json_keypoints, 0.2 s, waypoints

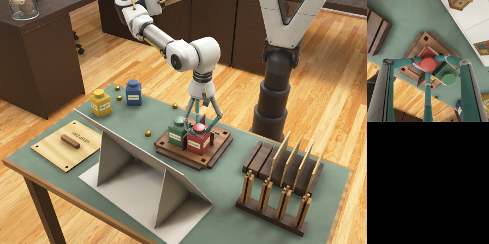R 407 -178 913, 0 -1 -100, 2 -100 1, 41, tips 0 -26 198, 25 14 199, -23 14 199. Base. Camera 1285 149 1691, -71 -32 -62, -41 91 0
{"arm": {"points": [407.1, -176.3, 1033.4, 406.3, -147.4, 913.0, 407.7, -208.4, 913.8], "thumb": [0.0, -26.0, 198.2], "index": [24.5, 13.9, 199.1], "middle": [-22.9, 13.6, 199.1]}, "base": [0.0, 0.0, 0.000]}

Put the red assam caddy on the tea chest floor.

{"arm": {"points": [406.9, -176.3, 1033.4, 406.1, -145.9, 913.0, 407.6, -209.8, 913.8], "thumb": [0.0, -27.2, 198.2], "index": [24.8, 14.3, 198.6], "middle": [-24.6, 14.3, 199.3]}, "base": [0.0, -0.1, 0.000]}
